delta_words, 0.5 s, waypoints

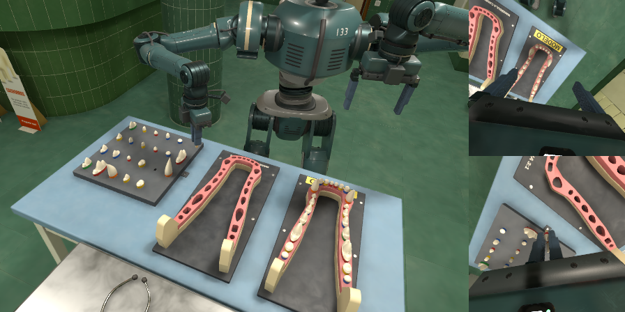R -77 563 736, 0 100 -1, 48 -1 -88, 10. L 351 357 632, 0 100 0, 100 0 -8, 110. Base. Camera 677, 4 64 76, 100 -6 0

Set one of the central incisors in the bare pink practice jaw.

R right 123 down 17 away 19 tipaway 1 cw 39 tipright 1 close 10 L right 0 B500500500
